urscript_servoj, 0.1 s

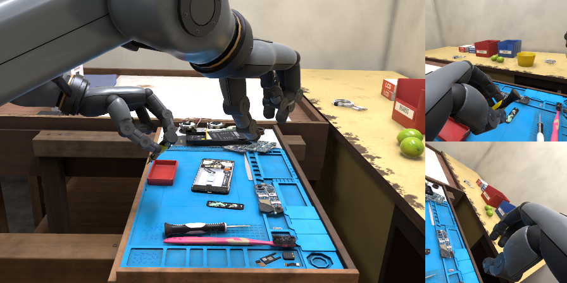R joints 35 64 -15 94 74 -51 -3, 704 -343 202, 35 15 -93, 84 38 38, 29, tips 17 24 123, 26 71 124, 6 69 124, -13 40 65. L joints 116 15 -111 84 -137 55 -24, 618 -175 122, 45 -50 -74, -88 -36 -29, 9, tips 17 -36 122, 25 -62 124, 6 -62 124, -14 -42 56. Torso joints 496. Camera 451 -746 353, 39 85 -36, 91 -40 3
servoj([0.6027, 1.1149, -0.2659, 1.6403, 1.2898, -0.8870, -0.0572]) # right
rq_move(177) # right
set_thumb([0.017, 0.024, 0.123]) # right
set_index([0.026, 0.071, 0.124]) # right
set_middle([0.006, 0.069, 0.124]) # right
set_ring([-0.013, 0.040, 0.065]) # right
servoj([2.0294, 0.2662, -1.9361, 1.4623, -2.3859, 0.9600, -0.4197]) # left
rq_move(230) # left
set_thumb([0.017, -0.036, 0.122]) # left
set_index([0.025, -0.062, 0.124]) # left
set_middle([0.006, -0.062, 0.124]) # left
set_ring([-0.014, -0.042, 0.056]) # left
set_torso([0.496])

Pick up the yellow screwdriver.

servoj([0.6357, 1.1276, -0.3356, 1.7496, 1.1962, -0.9488, 0.1238]) # right
rq_move(175) # right
set_thumb([0.017, 0.023, 0.124]) # right
set_index([0.026, 0.070, 0.125]) # right
set_middle([0.006, 0.071, 0.125]) # right
set_ring([-0.013, 0.040, 0.067]) # right
servoj([1.9934, 0.2448, -1.9310, 1.4878, -2.5024, 1.0728, -0.2149]) # left
rq_move(255) # left
set_thumb([0.018, -0.047, 0.118]) # left
set_index([0.024, -0.056, 0.122]) # left
set_middle([0.006, -0.056, 0.122]) # left
set_ring([-0.013, -0.042, 0.057]) # left
